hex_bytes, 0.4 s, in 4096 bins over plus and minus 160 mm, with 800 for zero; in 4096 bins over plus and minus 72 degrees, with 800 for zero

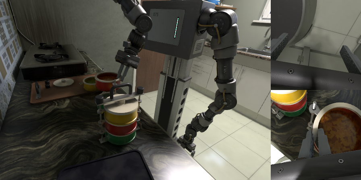R -55 264 616, -31 77 -55, -95 -26 16, 10. L 396 864 694, -7 100 -7, 55 -2 -84, 110. Base. Camera 1287, 3 47 88, 100 -6 0

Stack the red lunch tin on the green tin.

66673EA2C8128047FAFF7800800800800800800000800800800
